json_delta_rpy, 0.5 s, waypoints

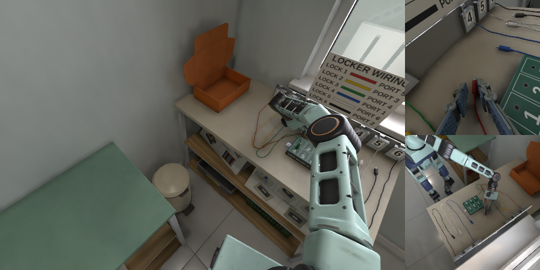R 764 -5 807, 35 -62 -70, -87 -49 0, 23. Base. Camera -13 171 1539, 55 29 -78, 47 -88 0

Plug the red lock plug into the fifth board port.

{"arm": {"position": {"x": -1.8, "y": -0.1, "z": -7.7}, "rotation": {"roll": -0.3, "pitch": -0.2, "yaw": -4.8}}, "base": {"forward": -0.1, "left": -0.1, "turn_left": 0.0}}
